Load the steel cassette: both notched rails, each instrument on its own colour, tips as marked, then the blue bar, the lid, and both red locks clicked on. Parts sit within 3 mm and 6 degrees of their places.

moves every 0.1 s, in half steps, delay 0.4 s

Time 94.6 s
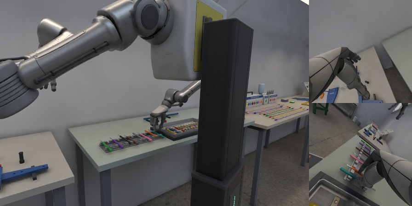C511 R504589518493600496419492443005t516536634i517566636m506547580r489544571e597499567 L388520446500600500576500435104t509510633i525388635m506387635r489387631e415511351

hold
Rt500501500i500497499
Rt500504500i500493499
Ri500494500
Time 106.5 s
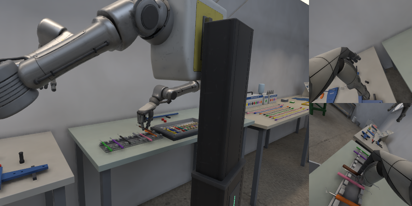C511 R488582506494600495418492443000t517539634i517561636m507547573r489545564e586513563 L388519446500600500576500435104t509510633i525388635m506387635r489387631e415511351

R594500561
R592500562499500498500
R591500561
R583500557499500498500
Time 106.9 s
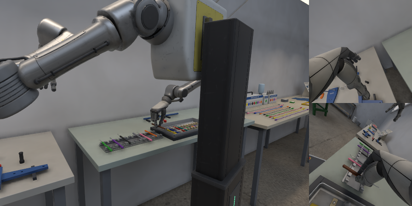C511 R506582520494600495418492443000t517539634i517561636m507547573r489545564e602495567 L388520446500600500576500435104t509510633i525388635m506387635r489387631e415511351

R574500549
R571500548e454418529 Le498498501
R576500552
R581504551
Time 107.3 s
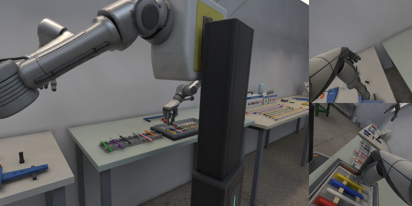C511 R525582533494600494418492443000t517539634i517561636m507547573r489545564e609474569 L388519446500600500576500435104t509510633i525388635m506387635r489387631e415511351

R569524540498500497500e491494505
R550542524e503528500
R527544509e503540500
R510534503e502534499 Le497502502
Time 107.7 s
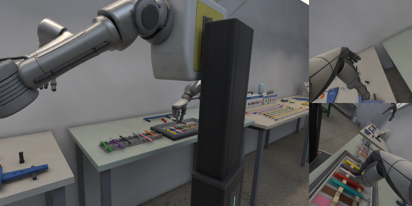C511 R540582544494600494418492444000t517539634i517561636m507547573r489545564e602457574 L388520446500600500576500435104t509510633i525388635m506387635r489387631e415510351

R502518499
R500506497
hold
hold
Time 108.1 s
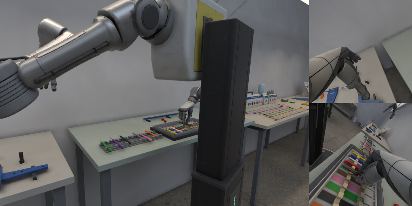C511 R551589551495600492418492444000t517539634i517561636m507547573r489545564e601459574 L388519446500600500576500435104t509510633i525388635m506387635r489387631e415511351

hold
hold
hold
hold
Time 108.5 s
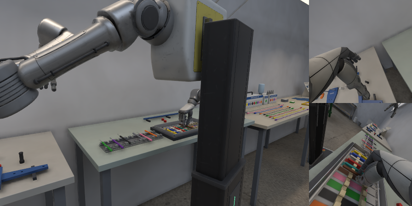C511 R551591551495600492418492444000t517539634i517561636m507547573r489545564e602462574 L388519446500600500576500435104t509510633i525388635m506387635r489387631e415510351

R499500496
hold
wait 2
R498502497504502502500
R498506497507504505500
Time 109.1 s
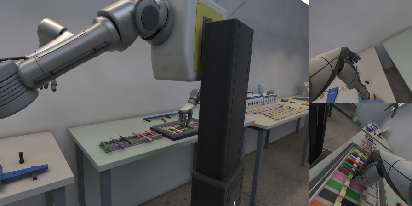C511 R551591550495600492418492444000t517539634i517561636m507547573r489545564e602462574 L388519446500600500576500435104t509510633i525388635m506387635r489387631e415511351

R501510494505504503500
R501510494t501505499i501495499m500500499
R500506497t500502500i500498500
Rt500499500i500500499m500500501
Ri500501500m500500501
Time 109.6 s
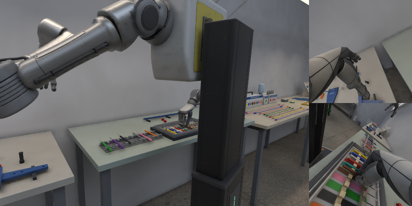C511 R550592550494600495417492445000t517539634i517561636m507547573r489545564e604463573 L388520446500600500576500435104t509510633i525388635m506387635r489387631e415511351

Rt500499500
Ri500501500
Rt500497499i500503499
Rt500498499
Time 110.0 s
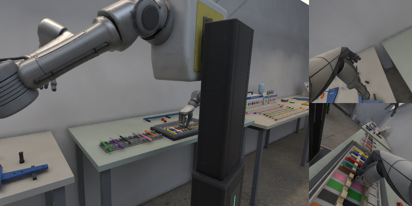C511 R550594550493600496417492445000t516538635i517561636m507547572r489545564e605465572 L388519446500600500576500435104t509510633i525388635m506387635r489387631e415511351

Ri499503500r500500501
Rt500500501i499503501
Ri499504501
Rt500501500
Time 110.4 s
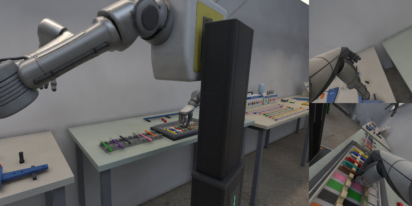C511 R550594550493600496417492445003t516536635i518562636m507548573r489545564e605465572 L388519446500600500576500435104t509510633i525388635m506387635r489387631e415511351

R502500499i499504501
Ri499505501
hold
Ri499505501
hold
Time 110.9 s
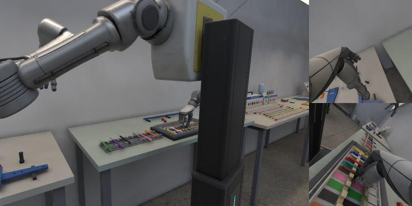C511 R551594550493600496417492445004t516535635i517564635m507548573r489545565e605465572 L388519446500600500576500435104t509510633i525388635m506387635r489387631e415511351

hold
R499484498i499505501
R498468497i499506501
R490448490i499503500
R478440482i500498499m500500502r500499503
R454454465i501497499r500499504
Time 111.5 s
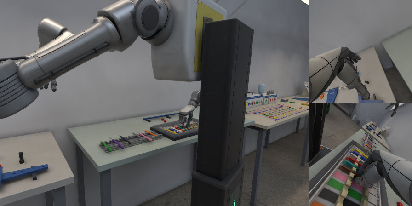C511 R551594550493600496417492445004t516536634i517564635m507548573r489545565e605465572 L388519446500600500576500435104t509510633i525388635m506387635r489387631e415511351

R429478449m500501504r500499505
R416494439500498500500i500498500m500500502
R412498437m500500502
R413496438m500500502r500500501
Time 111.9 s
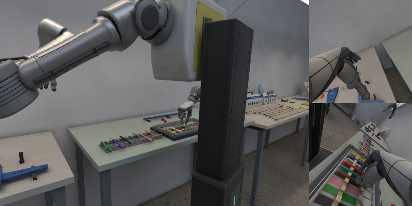C511 R548585549493600496417492445006t516536634i516569636m507548574r489544566e607457571 L388519446500600500576500435104t509510633i525388635m506387635r489387631e415511351

R412496440
R412496440501498502500m499500502
R410498438
R410498438m500499501
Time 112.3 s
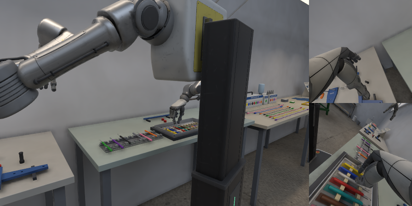C511 R532582538494600496417493444005t516536634i517566636m507548577r489543571e610468569 L388520446500600500576500435104t509510633i525388635m506387635r489387631e415511351

R410498438
R412498437
R413500438500498503500
R420506444
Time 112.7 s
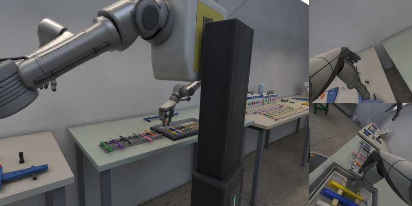C511 R514582525494600496418493444005t516536634i517565636m506548579r489543571e607488567 L388519446500600500576500435104t509510633i525388635m506387635r489387631e415510351

R432514452500498500500
R457522468
R482526484
R498518494
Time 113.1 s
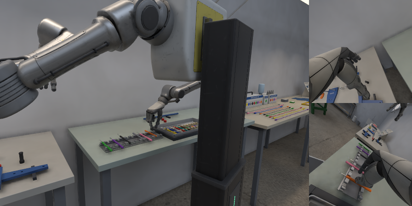C511 R496582512494600496418493443004t516536634i517565636m507547580r489543571e595507564 L388519446500600500576500435104t509510633i525388635m506387635r489387631e415510351

R503508498
hold
hold
hold
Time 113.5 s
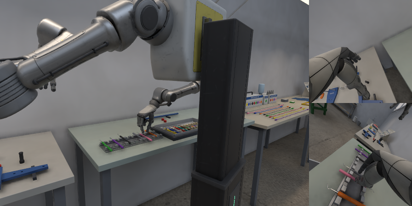C511 R486586505495600496419493442004t516536634i517565636m507547580r489543571e585518561 L387520446500600500576500435104t509510633i525388635m506387635r489387631e415510351

hold
hold
R503500500
hold
hold
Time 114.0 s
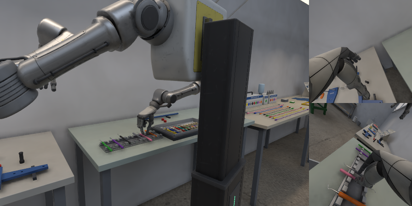C511 R486588505494600496419493442004t516536634i517565636m507547580r489543571e584518560 L388520446500600500576500435104t509510633i525388635m506387635r489387631e415511351

R503498500
hold
R503500500
R504510499
R507522502
R506530501
R504528502
R503518500
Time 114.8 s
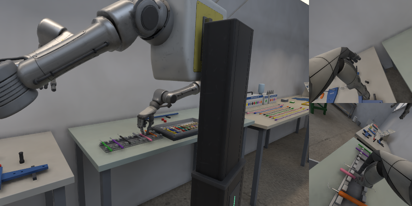C511 R486588505494600496419493442004t516536634i517565636m507547580r489543571e585518560 L388520446500600500576500435104t509510633i525388635m506387635r489387631e415511351

hold
hold
Rt500501500i500498500
R502498499t501504500i501495500
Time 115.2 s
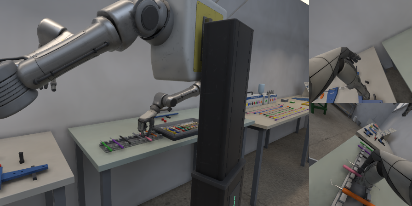C511 R487594506494600495419493442004t516536634i517565636m507547580r489543571e585520559 L388520446500600500576500435104t509510633i525388635m506387635r489387631e415511351

hold
Rt500504500i500498500
Rt501504500i500500499
Rt500503499i501494498
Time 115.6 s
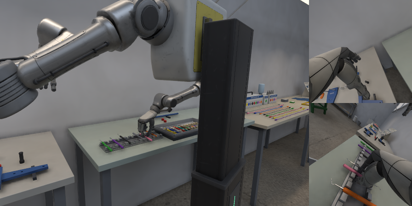C511 R487594506494600496419493442003t516536634i517565636m507547580r489543571e585520558 L388520446500600500576500435104t509510633i525388635m506387635r489387631e415511351

Rt500504498i501492498m500500497r500500497
Rt500503498
Rt500504499m500500496r500500497
Rt500504499m500500497r500500497
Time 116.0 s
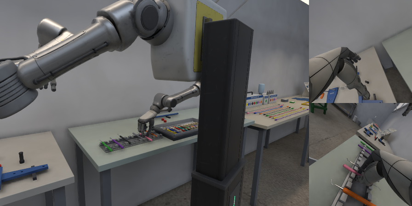C511 R487594506494600496419493442000t517540635i517563636m507547580r489543571e585520558 L388520446500600500576500435104t509510633i525388635m506387635r489387631e415511351

Rt500505499m500500497r500500497
R503496500t500505499m500500497r500501497
R503482500
R504462502
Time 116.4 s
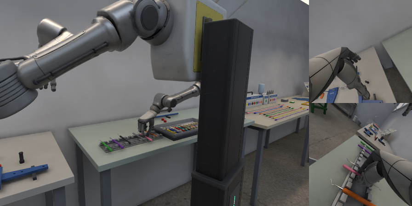C511 R487594506494600496419493442000t517539634i517562636m507547576r489543568e585520558 L388520446500600500576500435104t509510633i525388635m506387635r489387631e415511351

R516444510
R535438521
R564456539
R586482554
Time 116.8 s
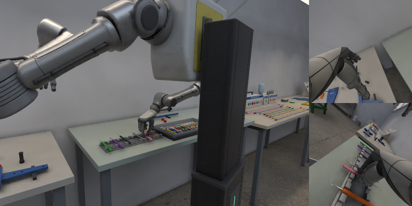C511 R487592506494600496419493442000t517539634i517561636m507547573r489544565e585520559 L388520446500600500576500435104t509510633i525388635m506387635r489387631e415511351

R598496566497502500500
R599500567
R600500566
R599500564
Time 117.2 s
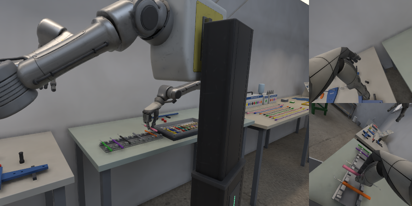C511 R495582512494600496419493443000t517539634i517561636m507547573r489544564e592510564 L388520446500600500576500435104t509510633i525388635m506387635r489387631e415511351

R598500566499500498500
R595500562
R582500555
R567500544
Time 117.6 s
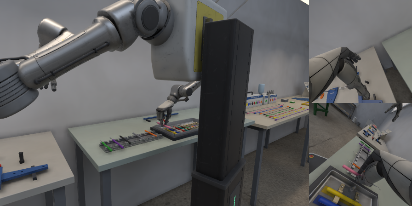C511 R516582526494600495418492443000t517539634i517561636m507547573r489544564e606489567 L388519446500600500576500435104t509510633i525388635m506387635r489387631e415511351

R558500538
R567500546500500497500e455436523
R582498555t500506498i501495498m500501499r500501499e481452508
R588512550e503480498
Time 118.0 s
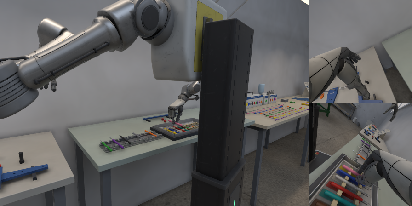C511 R533582538493600494418491444000t517539634i517561636m507547573r489544564e609467570 L388519446500600500576500435104t509510633i525388635m506387635r489387631e415511351

R575532540498500497500e506514498
R550542524e503536500
R521542511e501540502
R504530502e503532500
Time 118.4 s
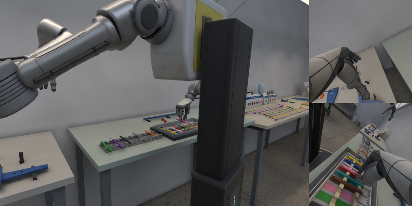C511 R548582549494600495418492444000t517539634i517561636m507548572r489545564e602454573 L388520446500600500576500435104t509510633i525388635m506387635r489387631e415510351

R500514497e504520499
hold
R502498496
hold
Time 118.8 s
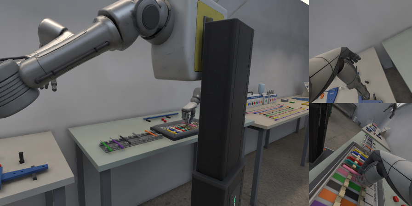C511 R556590554495600493418492444000t517539634i517561635m507548572r489545564e603458573 L388519446500600500576500435104t509510633i525388635m506387635r489387631e415510351

hold
hold
hold
R499498498
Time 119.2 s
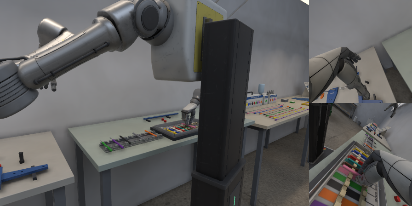C511 R556591554495600494418492444000t517539634i517561635m507548572r489545564e604461573 L388519446500600500576500435104t509510633i525388635m506387635r489387631e415511351

R498498497
hold
hold
hold
R500504497501502502500
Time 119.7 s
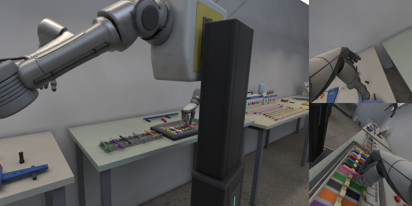C511 R556591554495600494418492444000t517539634i517561635m507548572r489545564e604461573 L388519446500600500576500435104t509510633i525388635m506387635r489387631e415511351

R499508496502504503500
R501510494
R502510496503502500500t500504499i501496499
Rt500501500i500499500
Rt500499500i500501500
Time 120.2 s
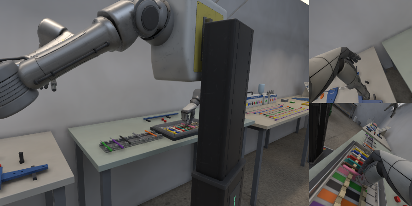C511 R556591554495600494417492444000t517539634i517561635m507548572r489545564e604461572 L388519446500600500576500435104t509510633i525388635m506387635r489387631e415511351

hold
Rt500499500i500501500
Ri500501500
Rt500498500i500502500
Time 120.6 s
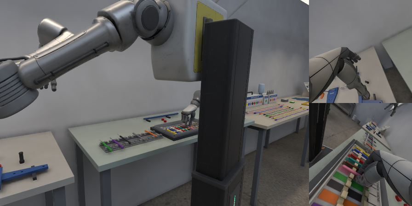C511 R556594554494600495416492446000t517539634i518562636m507548572r489545564e605463572 L388519446500600500576500435104t509510633i525388635m506387635r489387631e415511351

hold
Rt500499500i499502500
Ri499502500
hold
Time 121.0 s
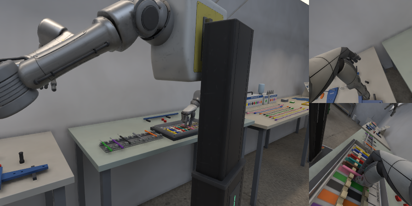C511 R556594554494600495416492446002t516537634i518563636m507548572r489545564e605463572 L388519446500600500576500435104t509510633i525388635m506387635r489387631e415511351

Ri499502500
R502500499
Ri499503501
hold
Ri500503501
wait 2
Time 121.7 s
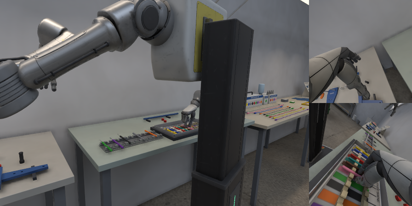C511 R556594554494600495416492446004t516536634i517564635m507548572r489545564e605463572 L388519446500600500576500435104t509510633i525388635m506387635r489387631e415511351

R500482497
R499464496
R487446490m500500502r500499502
R473440478i500499500r500499504
R446456461m500500502r500499505
R423480444m500500502r500499505
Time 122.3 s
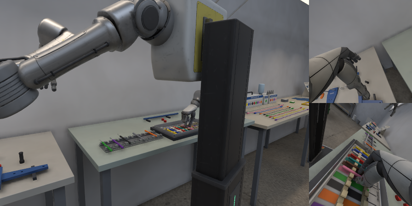C511 R556593554494600495416492446005t516536634i517566636m507548572r489545564e606462572 L388519446500600500576500435104t509510633i525388635m506387635r489387631e415511351

R408496435m500500502
R407498433500498500500m500500502r500500502
R410498434m499500502r500500501
R410496434m499500502
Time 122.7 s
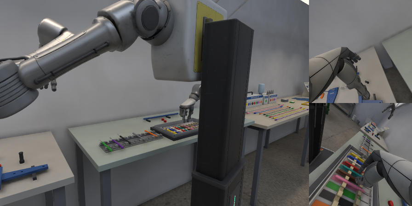C511 R550582550494600496416493446005t516536634i517566636m507548574r489544567e608455570 L388519446500600500576500435104t509510633i525388635m506387635r489387631e415511351

R408496435m500500502
R406498436501500504500m500500502
R405498438m500500502
R405498435
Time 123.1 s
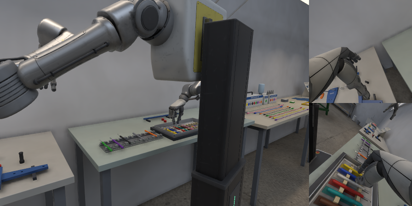C511 R531582537495600495417493445005t516536634i517566636m507548576r489544571e610469569 L388520446500600500576500435104t509510633i525388635m506387635r489387631e415511351

R407498433500498500500m500499501
R410498434m500499501
R408498435
R408498435
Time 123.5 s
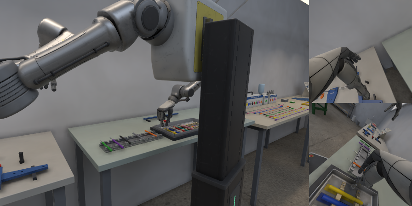C511 R512582523494600495417492445005t516536634i517565636m507548579r489543571e606490567 L388519446500600500576500435104t509510633i525388635m506387635r489387631e415511351

R408498435
R408498435
R408498435
R408498435501498502500
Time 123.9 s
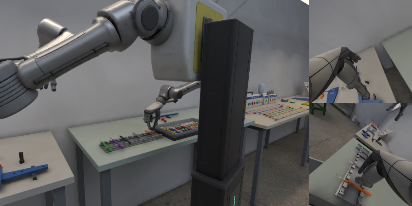C511 R493582510495600495418493444004t516536634i517565636m507547580r489543571e591509564 L388520446500600500576500435104t509510633i525388635m506387635r489387631e415511351

R409498437
R409496437
R411498435
R412498437
